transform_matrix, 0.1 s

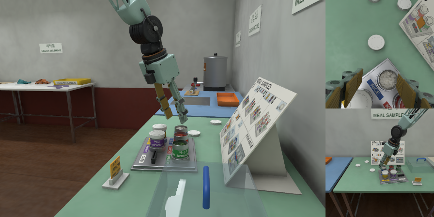R 788 303 977, 35 14 -93, 37 -93 0, 76. Base. Camera 493 -476 1205, 29 93 -23, 95 -30 -2
matrix: 0.862 0.365 0.352 0.788 0.339 -0.931 0.135 0.303 0.377 0.003 -0.926 0.977; gripper: 0.076
base: 0.000 0.000 0.000

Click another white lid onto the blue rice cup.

matrix: 0.849 0.381 0.366 0.832 0.351 -0.925 0.150 0.329 0.395 0.001 -0.919 0.965
